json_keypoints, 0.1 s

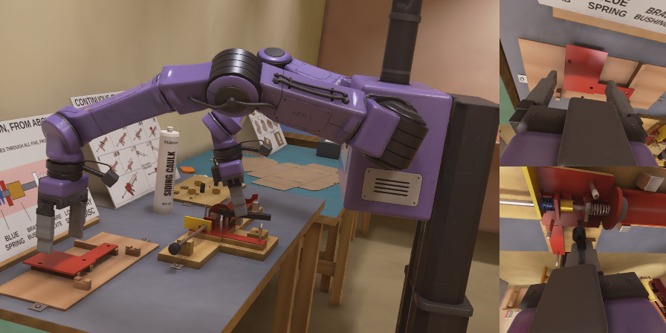R 345 -74 77, -31 -3 -95, 10 -99 0, 14. L 652 246 62, 0 0 -100, -19 -98 0, 94. Base. Camera 228 1367 492, 7 -98 -21, -99 -10 12
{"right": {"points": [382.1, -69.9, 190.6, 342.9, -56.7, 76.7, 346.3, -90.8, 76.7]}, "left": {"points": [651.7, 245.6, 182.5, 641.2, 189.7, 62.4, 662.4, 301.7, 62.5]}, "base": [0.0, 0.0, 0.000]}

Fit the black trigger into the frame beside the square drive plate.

{"right": {"points": [381.7, -71.0, 185.5, 342.8, -60.0, 71.5, 345.6, -89.1, 71.5]}}
